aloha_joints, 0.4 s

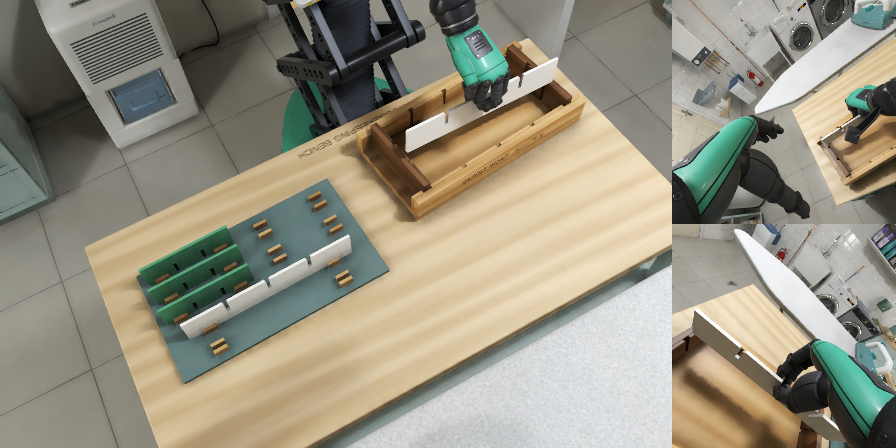R joints 132 28 -116 101 78 -61 72, 571 -39 133, 3 -4 -100, 99 10 3, 0, tips 16 38 124, 23 55 125, 6 52 125, -10 43 56, -22 42 51. L joints 133 46 -72 102 90 -105 56, 457 149 385, 0 0 -100, -100 0 0, 96, tips 15 12 123, 21 -106 124, 4 -106 125, -13 -107 122, -28 -104 102. Torso joints 206. Camera 1148 -562 1038, -48 18 -86, 50 86 -9
[2.313, 0.794, -1.254, 1.780, 1.573, -1.839, 0.978, 1.00, 0.015, 0.012, 0.123, 0.021, -0.106, 0.124, 0.004, -0.106, 0.125, -0.013, -0.107, 0.122, -0.028, -0.104, 0.102, 2.297, 0.486, -2.023, 1.765, 1.358, -1.066, 1.249, 0.00, 0.016, 0.038, 0.124, 0.023, 0.055, 0.125, 0.006, 0.052, 0.125, -0.010, 0.043, 0.056, -0.022, 0.042, 0.051, 0.206]

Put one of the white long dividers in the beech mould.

[2.313, 0.794, -1.254, 1.780, 1.573, -1.840, 0.979, 1.00, 0.015, 0.012, 0.123, 0.021, -0.106, 0.124, 0.004, -0.106, 0.125, -0.013, -0.107, 0.122, -0.028, -0.104, 0.102, 2.287, 0.487, -2.033, 1.779, 1.325, -1.057, 1.264, 0.00, 0.016, 0.049, 0.120, 0.022, 0.050, 0.123, 0.005, 0.044, 0.121, -0.010, 0.043, 0.056, -0.021, 0.041, 0.052, 0.206]
